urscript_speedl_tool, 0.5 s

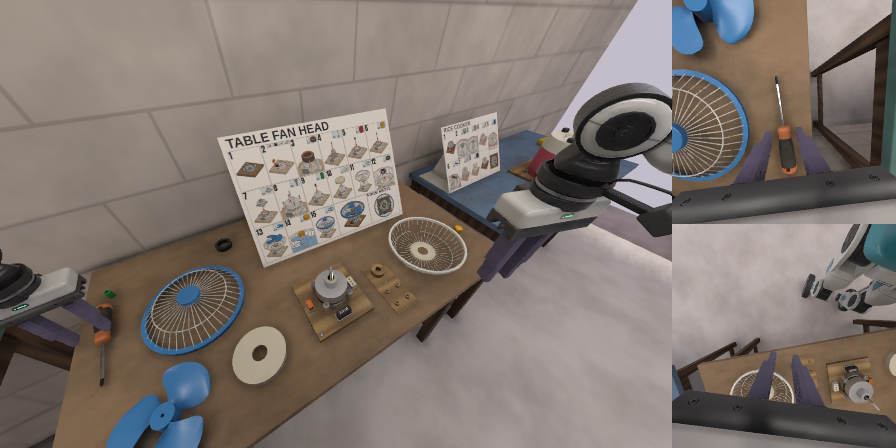R 288 338 238, 0 100 0, -98 0 -21, 28. L -546 511 200, 0 100 0, -82 0 -57, 44. Base. Camera 567, 0 68 73, 100 0 0

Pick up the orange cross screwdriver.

speedl(in_tool([0.000, 0.000, 0.000, 0.00, 0.00, 0.00]), a=5) # right
rq_move(199) # right
speedl(in_tool([-0.004, 0.000, 0.071, 0.01, -0.01, 0.02]), a=5) # left
rq_move(168) # left
set_base([0.000, 0.000, 0.000])
